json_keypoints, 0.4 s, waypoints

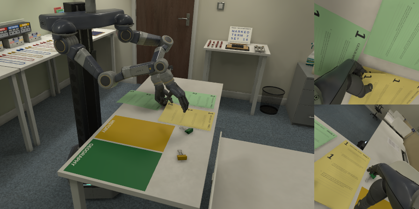R 626 79 867, -13 -5 -99, 92 37 -14, 96, tips 15 -12 123, 21 106 124, 4 106 125, -12 107 122, -28 104 102. L 496 205 788, 91 -11 -39, 39 -5 92, 9, tips 15 -29 124, 15 -62 125, 6 -44 74, -10 -40 66, -22 -40 57. Base. Camera 1348 -913 1490, -58 68 -45, 75 66 3
{"right": {"points": [641.5, 84.5, 986.3, 572.4, 57.3, 875.6, 679.1, 100.0, 859.4], "thumb": [15.2, -12.3, 123.0], "index": [20.8, 105.7, 124.2], "middle": [3.6, 106.1, 125.2], "ring": [-12.2, 106.9, 121.9], "little": [-28.4, 104.3, 102.3]}, "left": {"points": [386.4, 218.1, 834.6, 501.6, 203.9, 801.2, 490.4, 205.3, 774.3], "thumb": [14.9, -28.8, 124.3], "index": [15.4, -62.3, 124.7], "middle": [6.5, -43.5, 74.2], "ring": [-9.9, -40.1, 66.1], "little": [-21.7, -39.6, 57.4]}, "base": [0.0, 0.0, 0.000]}

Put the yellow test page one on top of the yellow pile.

{"right": {"points": [641.6, 84.6, 986.3, 572.6, 57.3, 875.6, 679.2, 100.0, 859.4], "thumb": [15.1, -12.4, 123.1], "index": [20.9, 105.5, 124.5], "middle": [3.6, 105.9, 125.3], "little": [-28.3, 104.3, 102.4]}, "left": {"points": [387.0, 218.1, 837.8, 502.6, 203.9, 805.2, 490.5, 205.4, 776.5], "thumb": [14.9, -28.4, 123.9], "index": [14.3, -66.4, 125.7], "middle": [6.4, -43.1, 74.3], "ring": [-10.0, -40.2, 65.6], "little": [-21.6, -39.6, 58.8]}, "base": [0.1, -0.1, 0.000]}
